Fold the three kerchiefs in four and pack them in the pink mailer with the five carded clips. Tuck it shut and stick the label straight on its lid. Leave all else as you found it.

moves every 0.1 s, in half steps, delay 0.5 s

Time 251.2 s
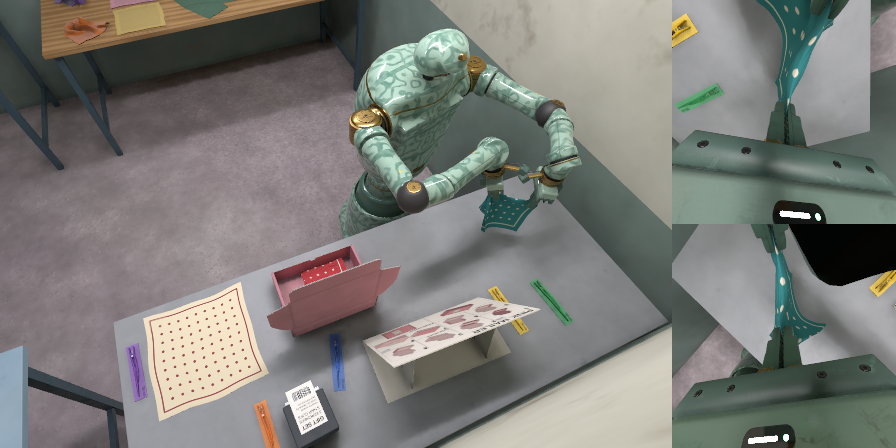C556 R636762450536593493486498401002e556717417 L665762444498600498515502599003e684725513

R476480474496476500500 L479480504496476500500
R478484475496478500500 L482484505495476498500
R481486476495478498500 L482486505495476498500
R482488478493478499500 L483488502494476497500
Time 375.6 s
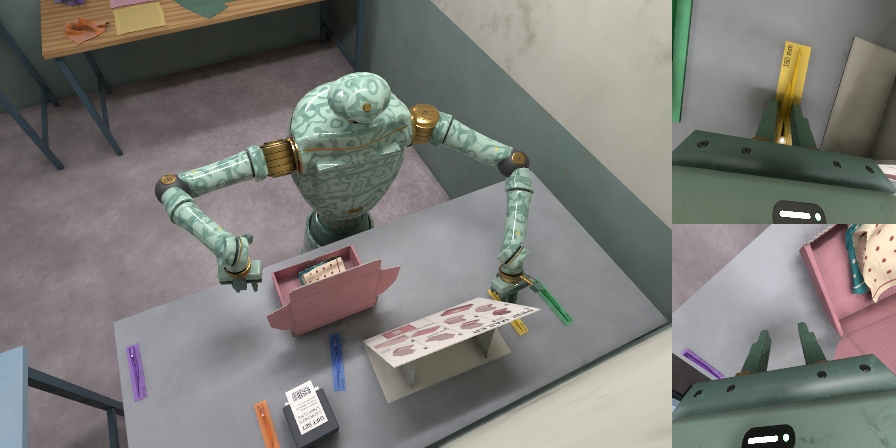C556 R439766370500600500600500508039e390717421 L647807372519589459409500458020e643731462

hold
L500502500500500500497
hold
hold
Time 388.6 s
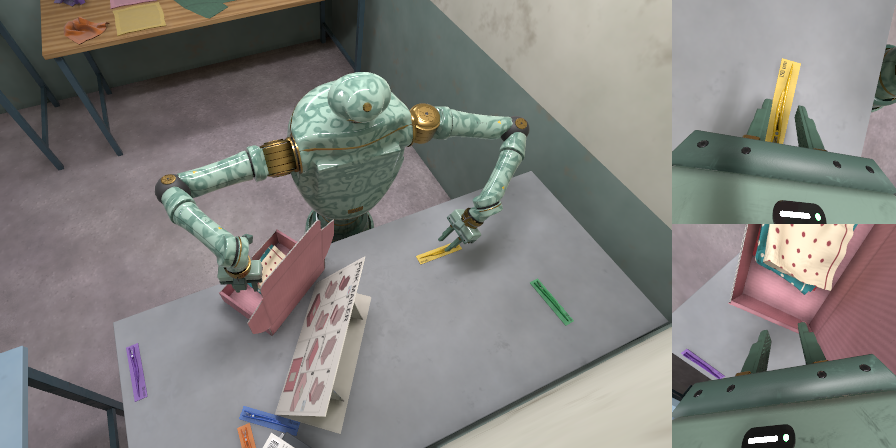C556 R439766369500600500600500508039e390717421 L598794424456588483459497591033e651729497

L485416472512484519500
L483410468512486519505
L482404464511486517500
L480408465508486516500
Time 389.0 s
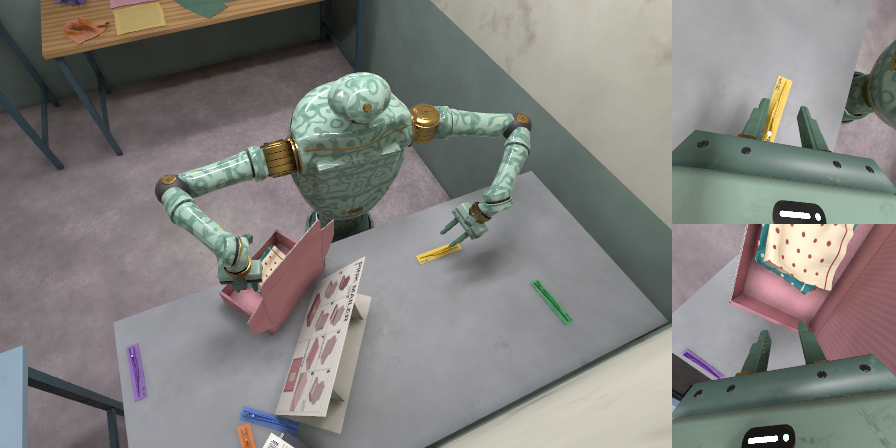C556 R439766369500600500600500508039e390717421 L596778421446583485450483585040e651725496

L486440478506490511500
L494476492503496505500
L500498500
hold
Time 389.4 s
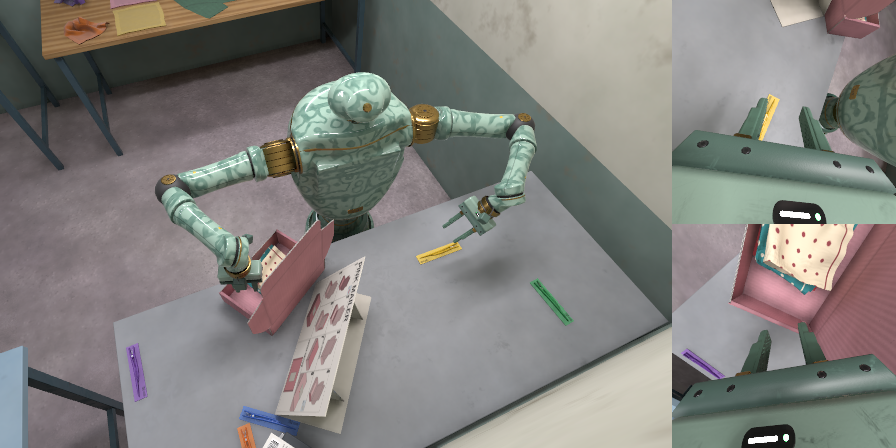C556 R439766369500600500600500508039e390717421 L594761415438577485445470578045e651722492

hold
hold
hold
hold
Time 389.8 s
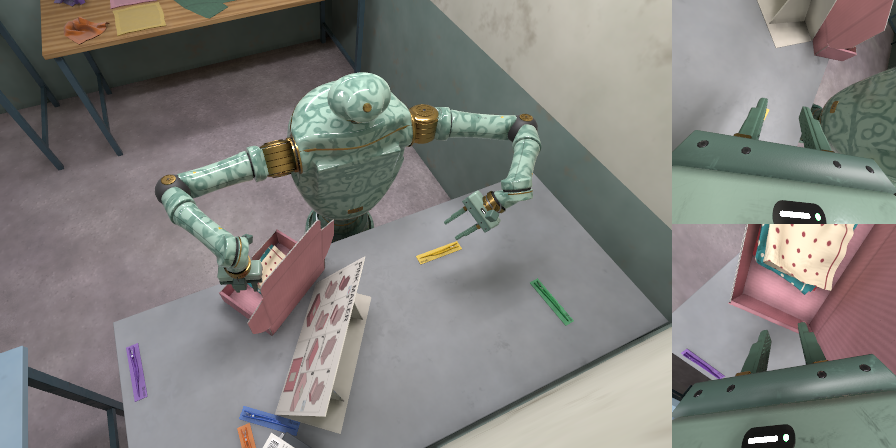C556 R439766369500600500600500508039e390717421 L591751411434573484442464573045e651719487

hold
B499501498
B498505493
B495511486
B492517478
B490523470
L501500502 B488529463
B486534457
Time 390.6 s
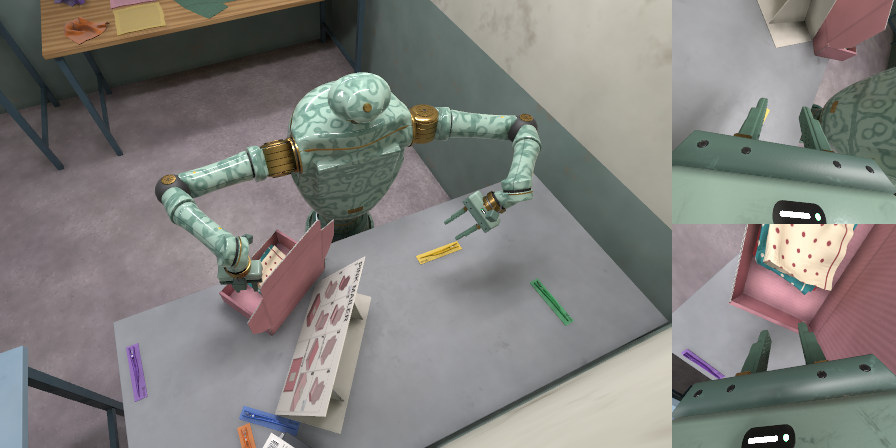C556 R439766370500600500600500507039e390717421 L591751411434573484443464574045e651719488

B484538451
B483542446
B481545441
B480548437
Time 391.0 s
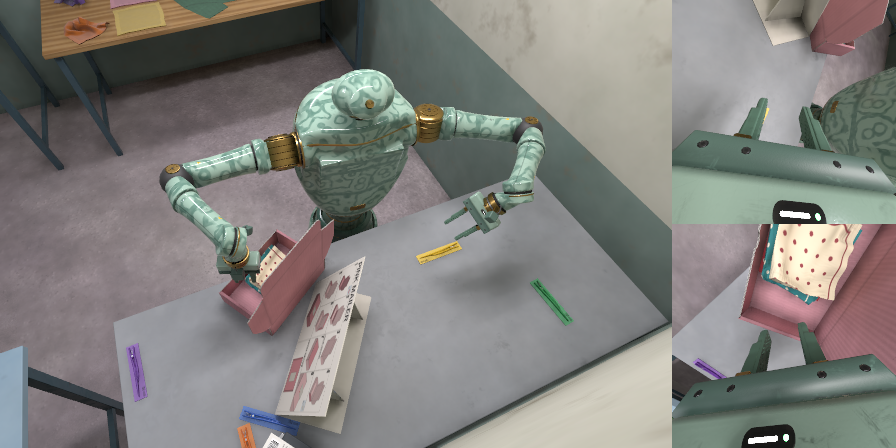C556 R437766379500600500600500502039e391717433 L591751411433573488447464577045e655719484

B480551434
B479553433
B479553432
B479552432
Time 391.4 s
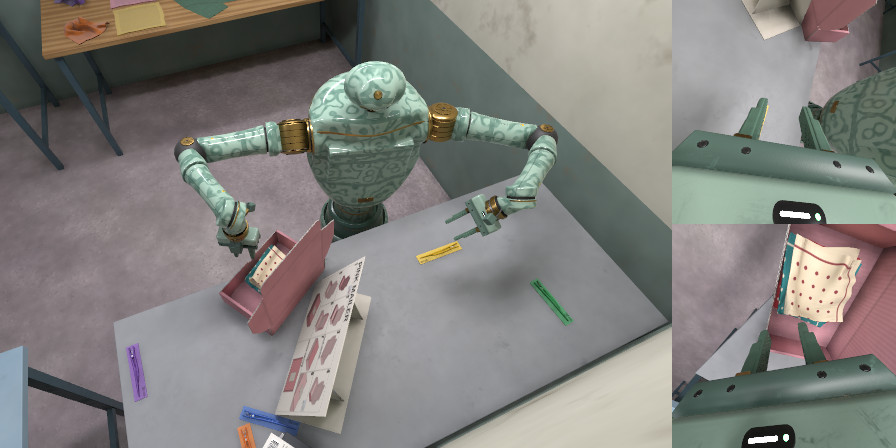C556 R434766401500600500599500488039e396717461 L591751411432574498458464583045e665719475

B479552433
B480550435
B481548438
B482545442
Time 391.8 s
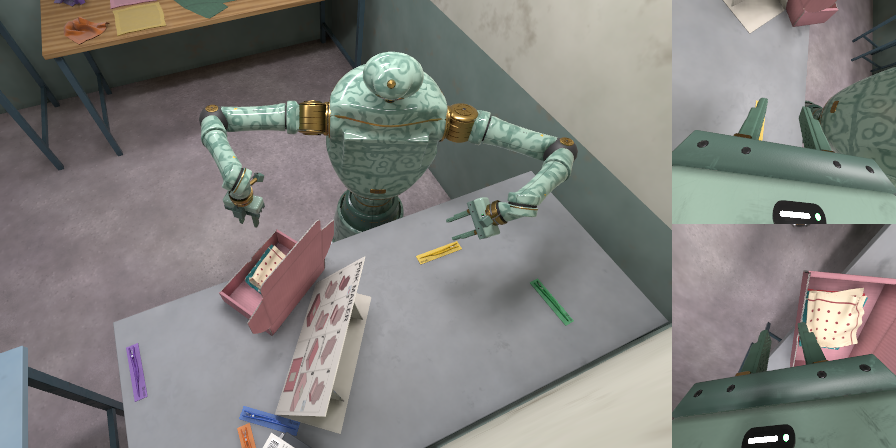C556 R435766431500600500595500469039e408718497 L591751412433574510475464590045e675719460

B482542446
B484537451
B486533457
B488528464
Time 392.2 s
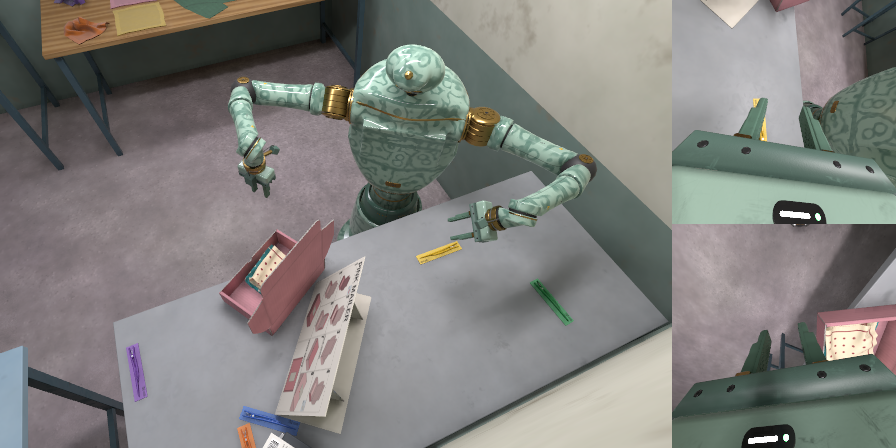C556 R441766461500600500587500451039e428718531 L591751412436573523493464593045e683719443

B490523471
B493517478
B495510486
B498504493
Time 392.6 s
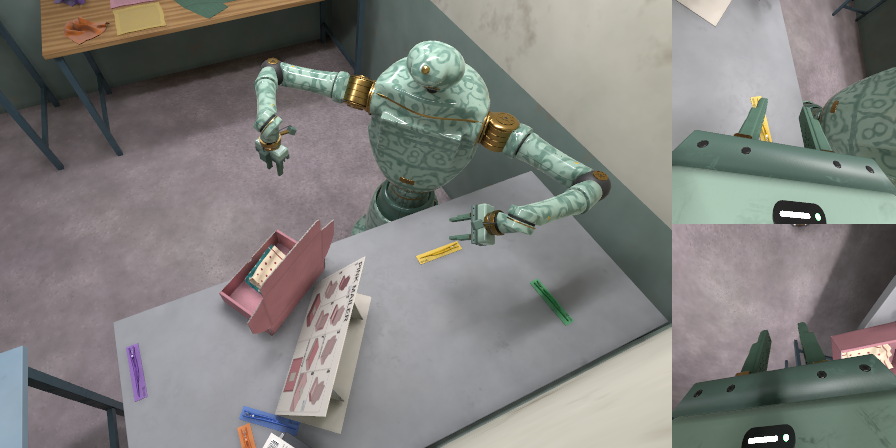C556 R452766487500600500577500437039e454718560 L591751412441573534509464593045e687719425

hold
hold
hold
hold
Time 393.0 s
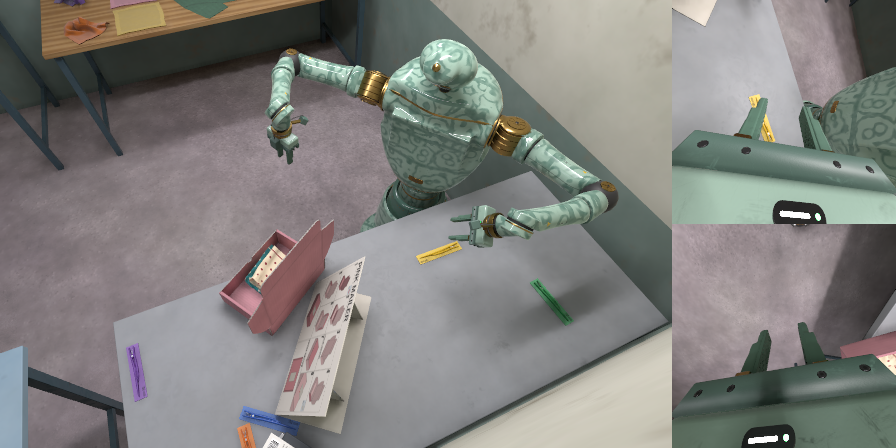C556 R459766497500600500573500431039e463718568 L592751412444573538516464592045e688719420

hold
hold
L480488510501488502500
L460476518500474504500
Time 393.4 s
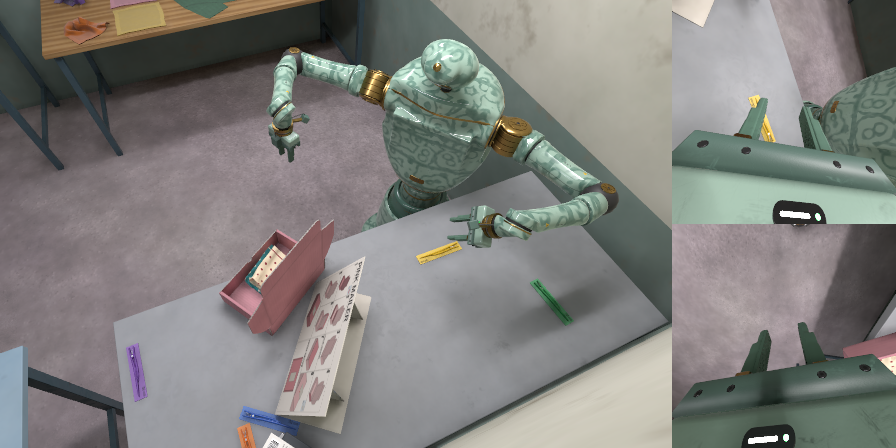C556 R459766499500600500572500430039e465718570 L591751412444573539517464592045e688719418

L448470522500468504500
L451472519501468506503
L452476516501468506500
L455478512501470506500
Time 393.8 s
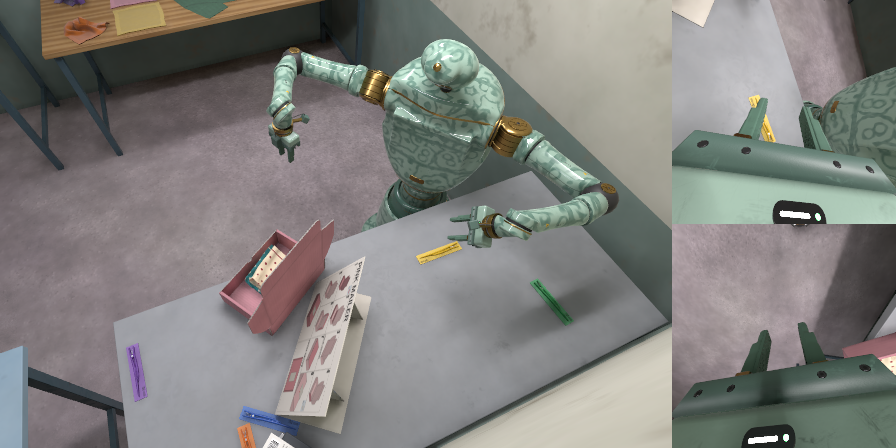C556 R459766499500600500572500430039e465717570 L591751412444573539516464592045e688719418

L455478510501470506500
L456480507501468506500
L455482505501468506500
L457484504501468506500
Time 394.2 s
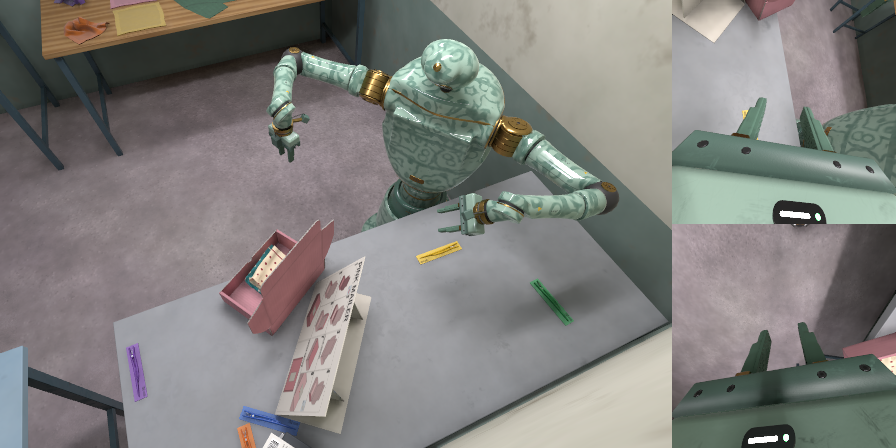C556 R459766499500600500572500430039e465717570 L579745417433571523494464593048e686717417

L460486501501468506500
L461488498500468504503e464470487
L461490498500468504500e460466487
L460490496501468506500
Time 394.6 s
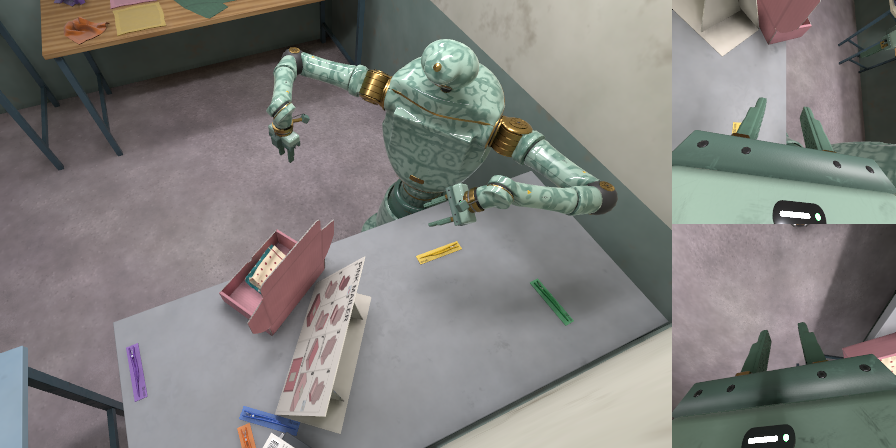C556 R459766499500600500572500430039e465717570 L570741418427568508475463589048e681714415

L462490492501468506500
L463492490501468506500
L463492490501468506500
L463494490501468506500
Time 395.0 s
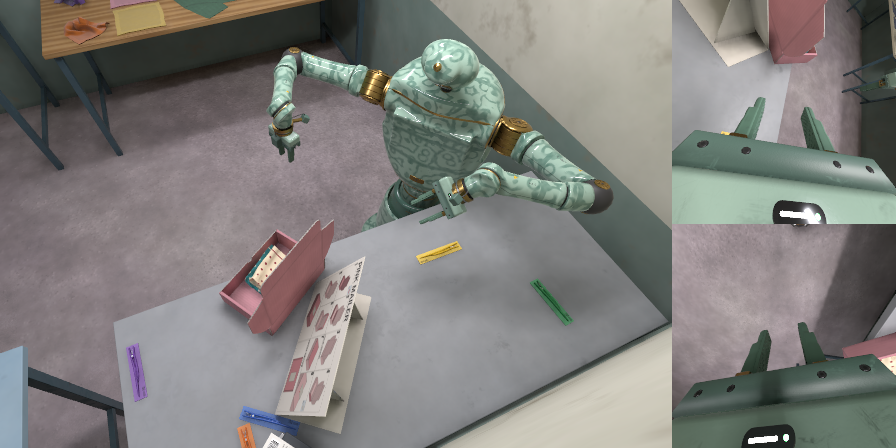C556 R459766499500600500572500430039e465717570 L561738418425565491457461581051e674708412

L465494489501468506500
L467494488501468506500
L466496486501468506500
L466498486501468506503
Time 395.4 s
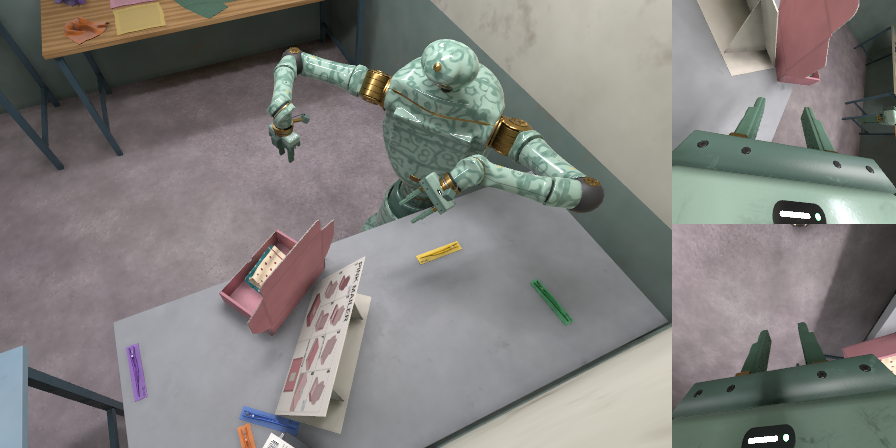C556 R459766499500600500572500430039e465717570 L554737416425562476443459571051e666704410

L466498486500468504500
L468498485500468504500
L468498485501468506500
L468498485501470506500
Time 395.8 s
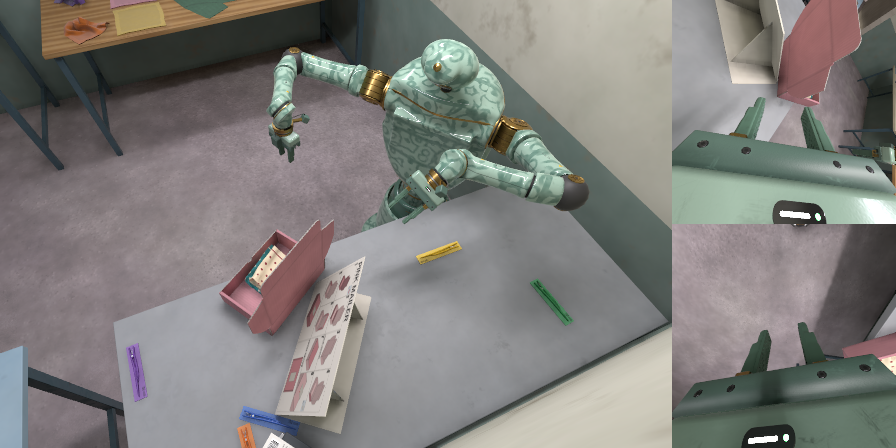C556 R459766499500600500572500430039e465717570 L546736414431559458429455554051e650699408

L468500485500474504500
L467502483499480503500
L468510478501488502500
L470520473
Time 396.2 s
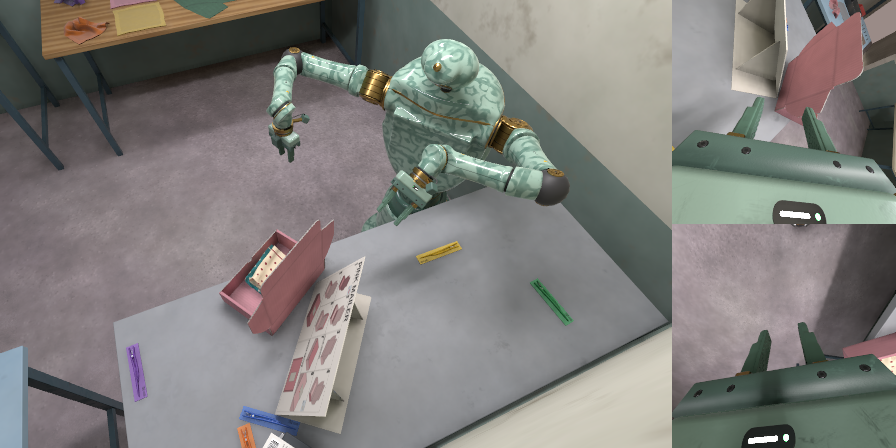C556 R459766499500600500572500430039e465717570 L538735410440557444420452536054e636695410

L471530465
L473534460e484528495
L474538457
L475538461
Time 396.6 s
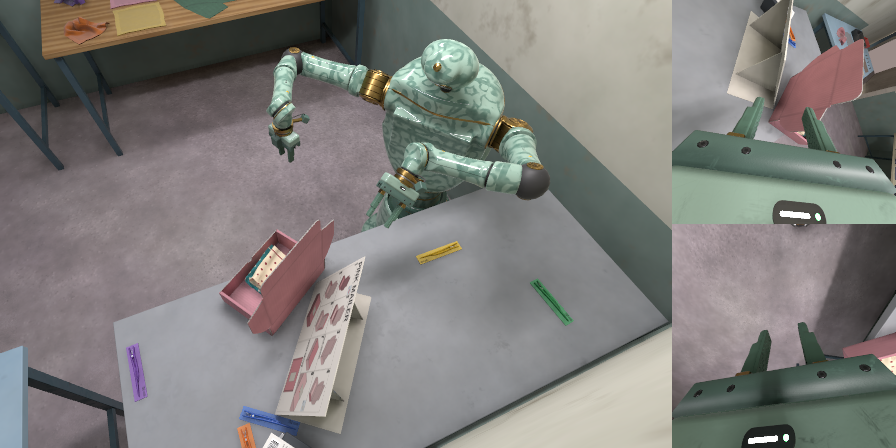C556 R459766499500600500572500430039e465717570 L531736407448556435417450524054e625694412

L484526474
hold
hold
hold
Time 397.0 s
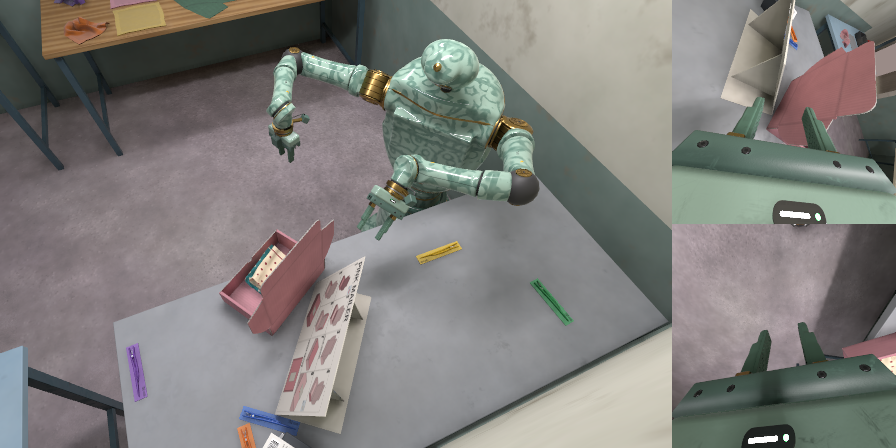C556 R459766499500600500572500430039e465717570 L525743399448556435417450523054e621700411

hold
hold
L493508486500500500497
L485518472
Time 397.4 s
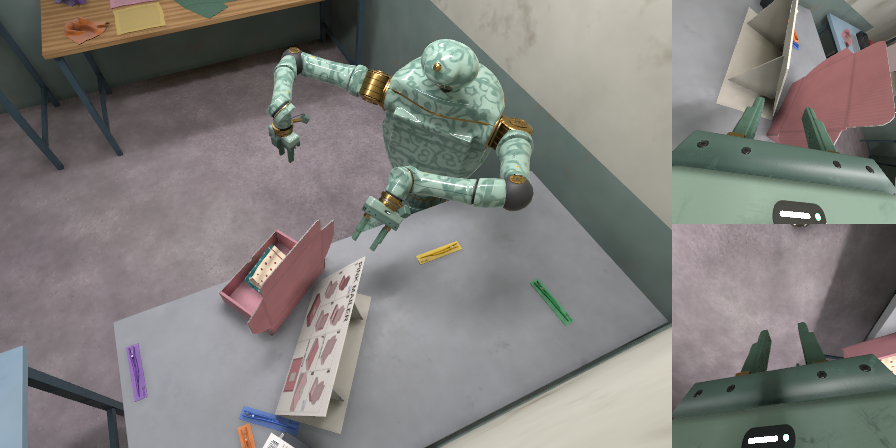C556 R459766499500600500572500430039e465717570 L523746395448556435417450524054e620703411

L482522464500500500497
L482522469
L484518472499500503497
L484518474
L483518475500500500497
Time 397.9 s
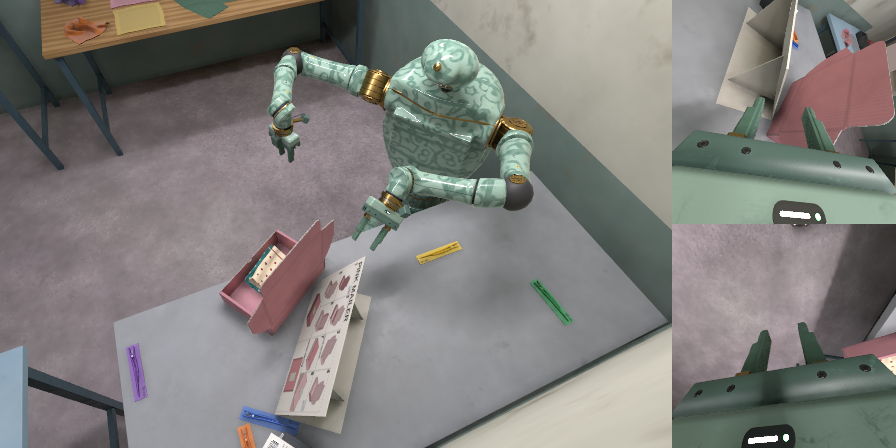C556 R459766499500600500572500430039e465717570 L522748393448556435417450524051e619705410

L484518477e484510504
L485516481500500500497e484510504
L486514482e490510503
L485516485500500500497
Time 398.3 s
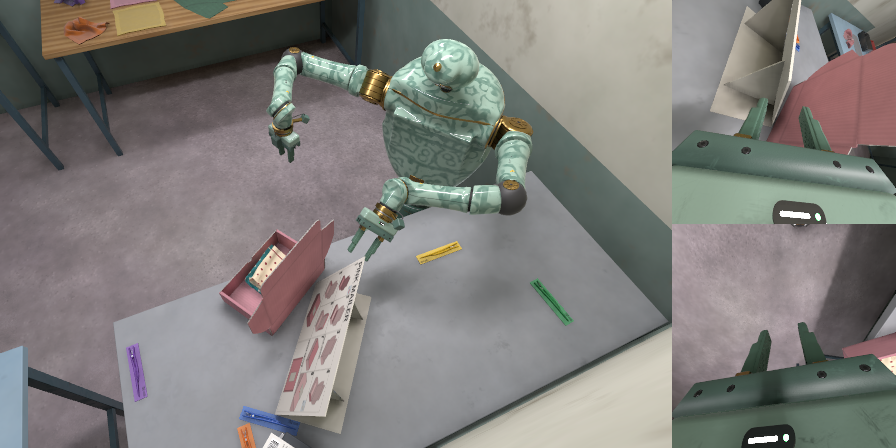C556 R459766499500600500572500430039e465717570 L519752388448556435417450524045e617708410

L486514487
L491508491500500500497
hold
L500498500498500501497
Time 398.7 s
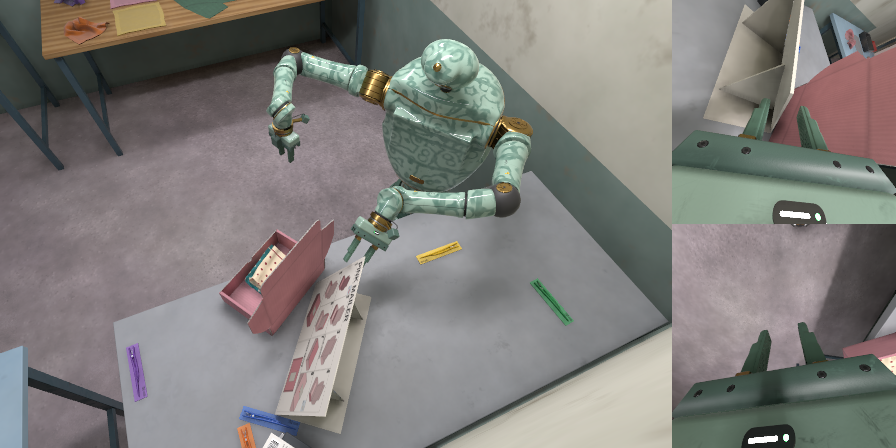C556 R459766499500600500572500430039e465717570 L515756382448556435417450523039e614712411

hold
L501500502
L501500502500500500496
hold
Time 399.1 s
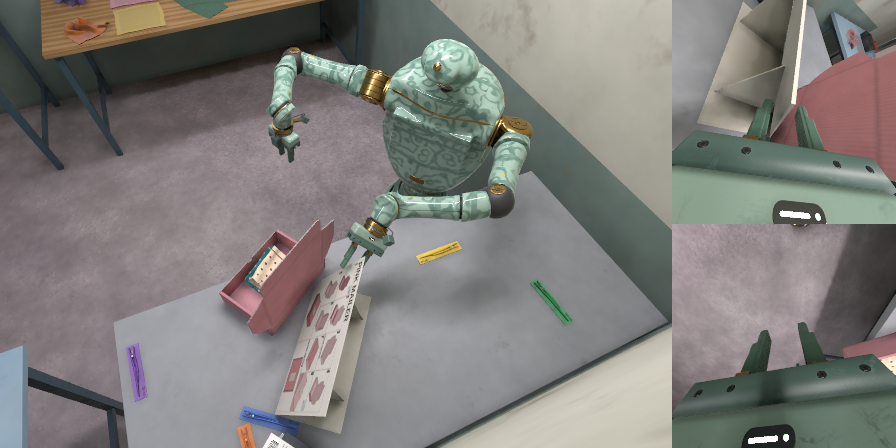C556 R459766499500600500572500430039e465717570 L513758379448556435417450523033e612714411

L502500499500500500496
hold
L500500500500500500496
hold
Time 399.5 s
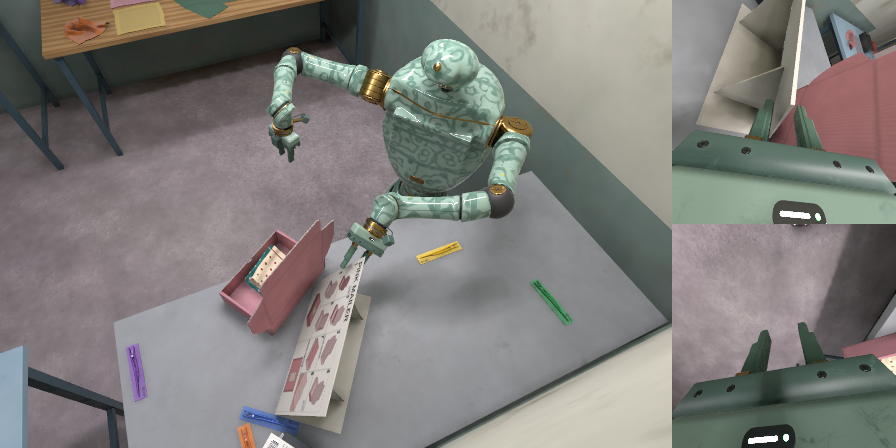C556 R459766499500600500572500430039e465717570 L513758380448555435417450524026e612714411

L501498502500500500496
hold
L500498500500500500496
L500500500
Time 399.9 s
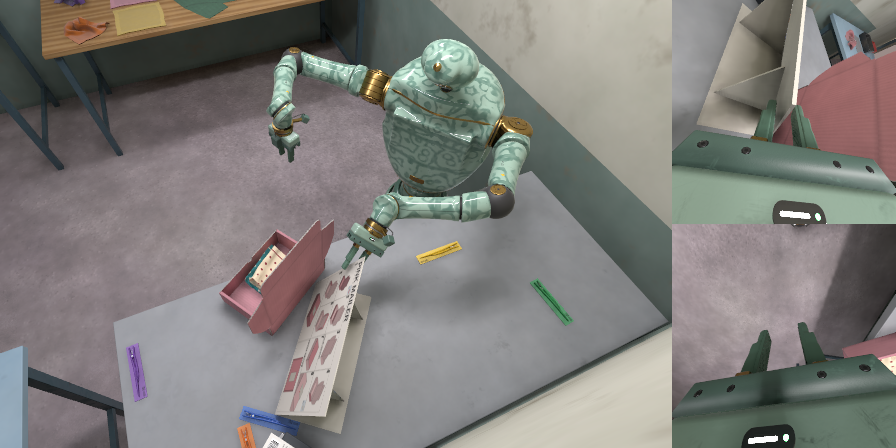C556 R459766499500600500572500430039e465717570 L513758379448555435417450524022e612714411

L500500500501500502497
hold
L500500500500500500497
hold
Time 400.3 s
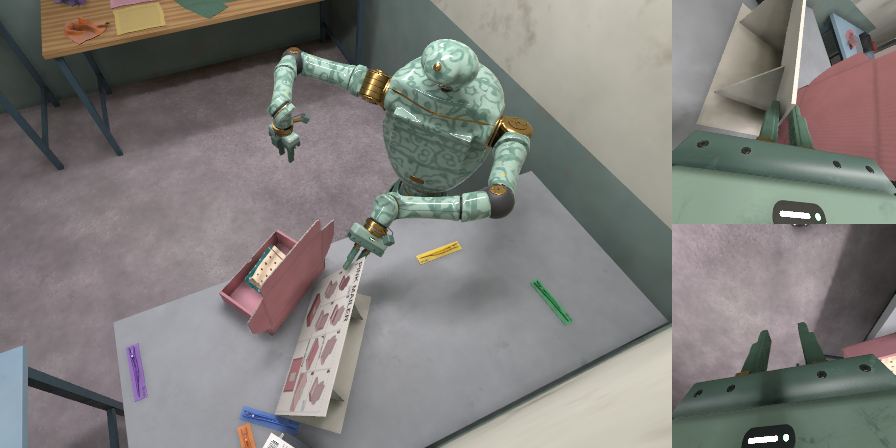C556 R459766499500600500572500430039e465717570 L513758380448555435417450524010e612714411

hold
hold
L506500499
L512500501500502500506
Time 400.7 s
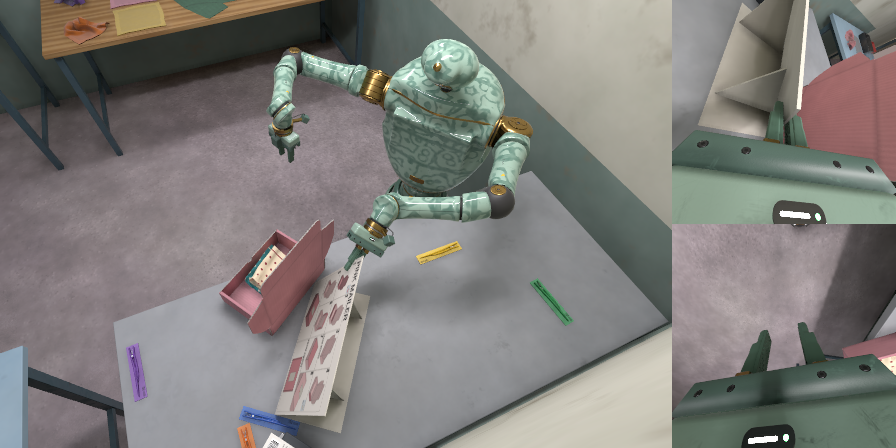C556 R459766499500600500572500430039e465717570 L513758379448555435417449523004e612714411

L516500501
L518500500501502502500
L521500501
L521500501500502500500
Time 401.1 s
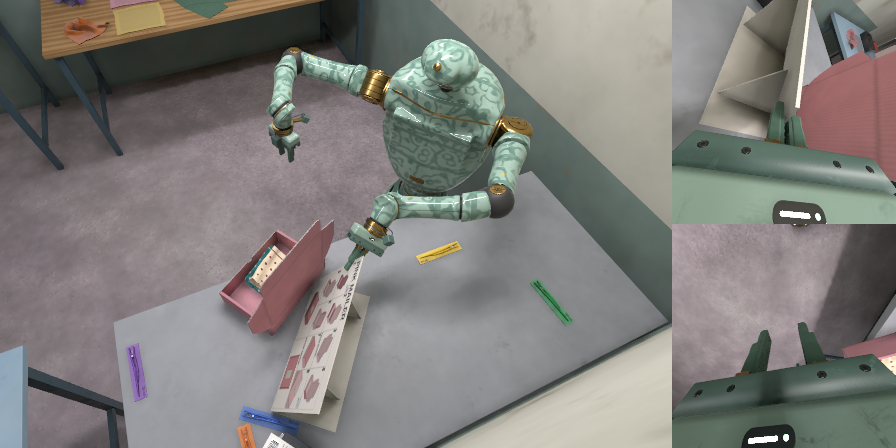C556 R459766499500600500572500430039e465717570 L513758380448556435417450523003e612714411

L521500502
L523500501500502500500
L526500502500502500500
L528500501501502502500e526492493
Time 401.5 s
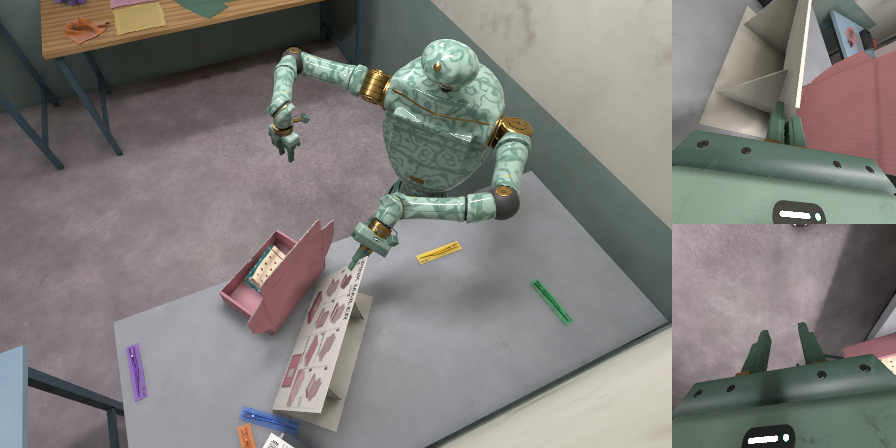C556 R459766499500600500572500430039e465717570 L517758380447556436417450525003e617714409

L529500503501502502500
L530500502500504500500
L531500504
L533500503500502500500
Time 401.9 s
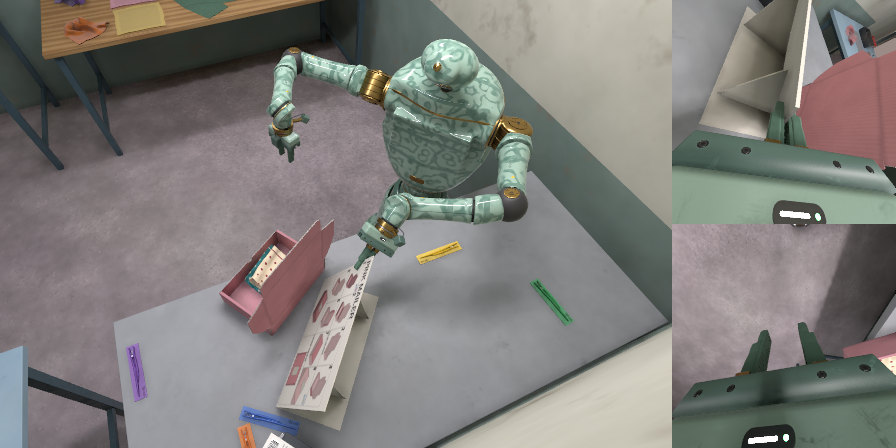C556 R459766499500600500572500430039e465717570 L521758380445556437418450527003e622713408

L533500503500502500500
L533500503
L521500502501502502500
L509500500
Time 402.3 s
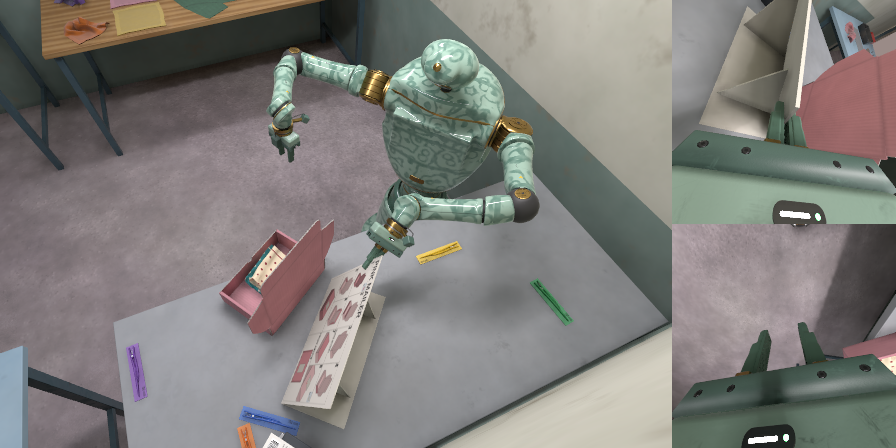C556 R459766499500600500572500430039e465718570 L527758381444556439419450529003e627712407

hold
hold
L517500498500504500500
L536498495500508500500
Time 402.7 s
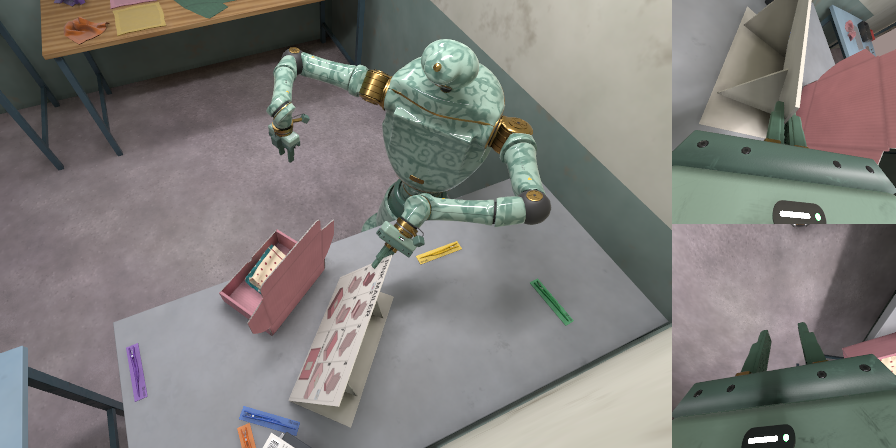C556 R459766499500600500572500430039e465718570 L534758382443556440419450531003e635712405

L546498492501508502500e555498498
L545498490501506502500e550496501
L543500491500506500500
L543500491500508500500
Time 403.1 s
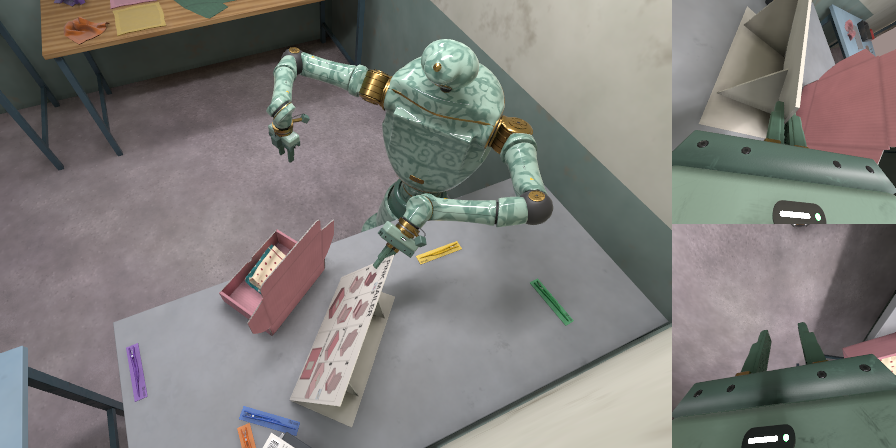C556 R459767499500600500572500430039e465717570 L535758382442556441419450532003e637712405

L545500490500508500500
L545498490500506500500
L544498489500506500500
L544498489501508502500
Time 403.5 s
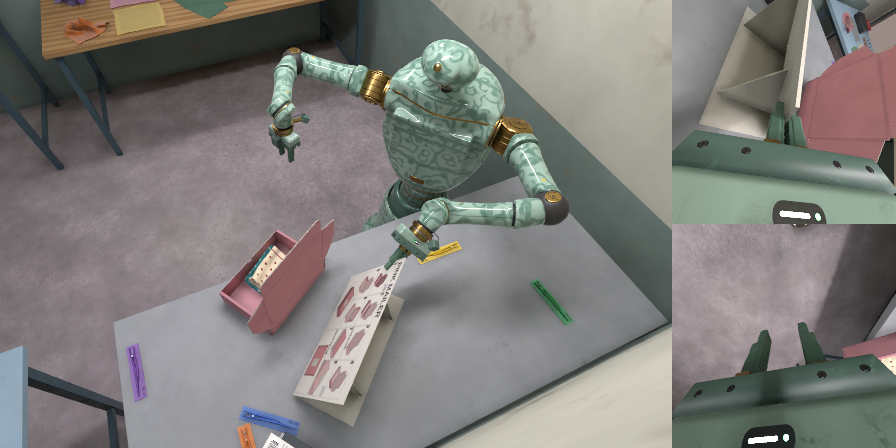C556 R459766499500600500572500430039e465718570 L544758380438556445422450537003e648712405

L544498489501508502500
L545498488500506500500e548494515
L543500487500506500500e540492516
L543498487500506500500
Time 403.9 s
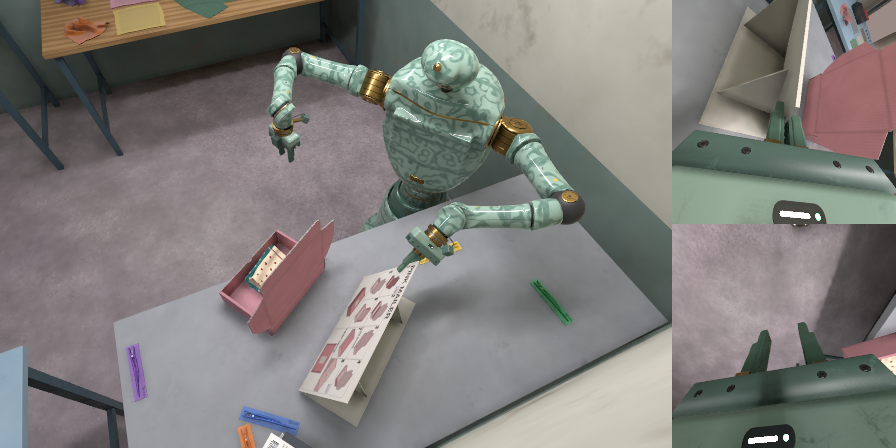C556 R459766499500600500572500430039e465718570 L553758378434556450425450543003e660713407

L543498487500508500500
L545498486500508500500
L544500484500508500500
L545500483500508500500
